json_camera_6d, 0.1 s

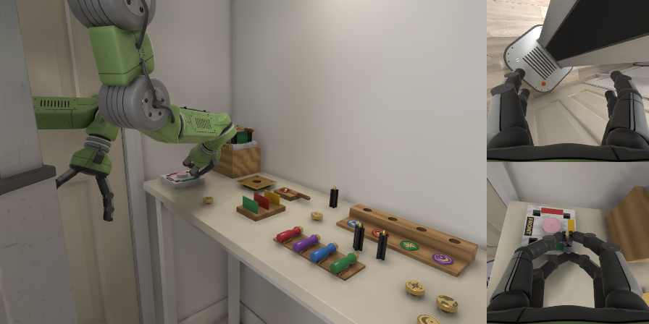R -153 22 1067, -35 44 83, 79 -34 51, 11, tips 18 -13 146, 18 13 146, -18 7 143, -18 -5 143. L -398 113 765, -19 95 -24, -81 -30 -51, 126, tips 18 74 147, 18 -74 147, -18 -74 147, -18 74 147. Base. Camera 370, 1 -96 -27
{"right": {"position": [-0.153, 0.022, 1.067], "rotation": [-0.509, -0.831, 0.223, 0.787, -0.345, 0.511], "gripper": 0.011, "thumb": [0.018, -0.013, 0.146], "index": [0.018, 0.013, 0.146], "middle": [-0.018, 0.007, 0.143], "ring": [-0.018, -0.005, 0.143]}, "left": {"position": [-0.398, 0.113, 0.765], "rotation": [0.554, -0.098, -0.827, -0.810, -0.295, -0.507], "gripper": 0.126, "thumb": [0.018, 0.074, 0.147], "index": [0.018, -0.074, 0.147], "middle": [-0.018, -0.074, 0.147], "ring": [-0.018, 0.074, 0.147]}, "base": [0.000, 0.000, 0.000]}

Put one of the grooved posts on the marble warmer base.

{"right": {"position": [-0.153, 0.023, 1.065], "rotation": [-0.509, -0.831, 0.224, 0.787, -0.345, 0.511], "gripper": 0.000, "thumb": [0.018, -0.002, 0.141], "index": [0.018, -0.002, 0.140], "middle": [-0.018, 0.000, 0.140], "ring": [-0.018, 0.001, 0.140]}, "left": {"position": [-0.398, 0.113, 0.765], "rotation": [0.554, -0.098, -0.827, -0.809, -0.296, -0.508], "gripper": 0.126, "thumb": [0.018, 0.074, 0.147], "index": [0.018, -0.074, 0.147], "middle": [-0.018, -0.074, 0.147], "ring": [-0.018, 0.074, 0.147]}, "base": [0.000, 0.000, 0.000]}
